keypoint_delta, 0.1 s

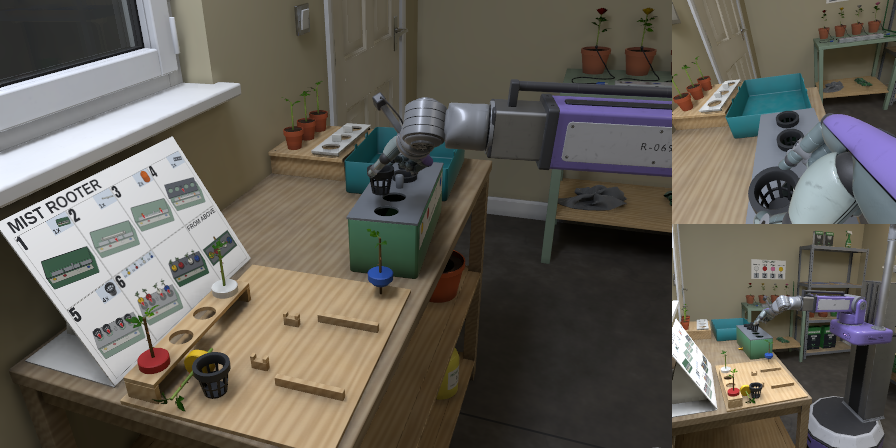R 75 414 1090, -57 72 41, 62 3 79, 24, tips 16 13 123, 16 72 123, 7 32 70, -8 28 64, -17 31 56. Camera 616, -2 44 90, 100 5 0

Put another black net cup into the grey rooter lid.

R520510518516501524501500497t501513498i501485498m500500500r500500499l501499501
